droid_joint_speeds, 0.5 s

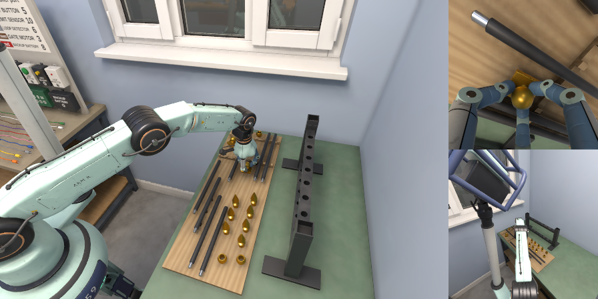R joints -55 68 45 -5 58 -35, 393 593 49, 5 9 -99, -4 100 9, 21, tips 0 -21 147, 15 8 146, -15 8 146. Torso joints 304. Base. Camera 570 -106 787, -27 69 -67, 95 32 -5

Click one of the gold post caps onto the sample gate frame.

[0.00, -0.05, 0.03, 0.00, 0.02, 0.01, 0.96, 0.000, 0.000, 0.000, 0.002, -0.001, 0.000, -0.001, 0.001, 0.002, 0.000, 0.000, 0.000, 0.000]
